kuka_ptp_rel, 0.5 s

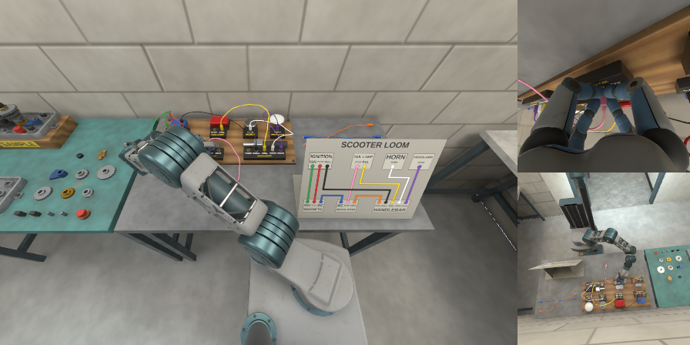R joints -62 0 48 84 55 35 12, 545 406 902, 58 -35 -74, 82 30 49, 14, tips 0 -13 153, 13 0 153, 0 21 157, -21 0 157. Torso joints 576. Base. Head 2 56. Camera 10 165 1536, 56 2 -83, 3 -100 0

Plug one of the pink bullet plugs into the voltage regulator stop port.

PTP_REL {A1 0.07, A2 -0.02, A3 0.26, A4 -0.43, A5 0.08, A6 0.10, A7 -0.22}
GRIP(43.3)
SET_thumb({thumb_x 0.0, thumb_y -11.1, thumb_z 2.9})
SET_index({index_x 11.1, index_y 0.0, index_z 3.3})
SET_middle({middle_x 0.0, middle_y 1.3, middle_z 0.1})
SET_ring({ring_x -1.2, ring_y 0.0, ring_z 0.4})
